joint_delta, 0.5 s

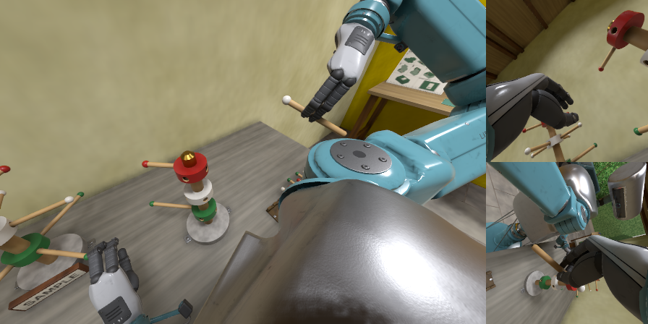R joints 93 135 -47 120 160 -104 -90, 144 -404 442, 35 7 -93, -9 99 4, 8, tips 15 36 124, 21 58 126, 4 59 126. L joints 32 24 -85 115 -87 -66 101, 409 -39 216, 88 -40 -25, -25 5 -97, 20, tips 15 -29 124, 21 -64 126, 4 -64 125. Torso joints 296. Base. Head -60 44. Camera 113 -71 595, 36 -62 -69, -87 -50 0

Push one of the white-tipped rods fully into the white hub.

R574365561529541493636492t501510497i500493498m500496499 L484513481474464481540499t500500500m500499500 B500500500
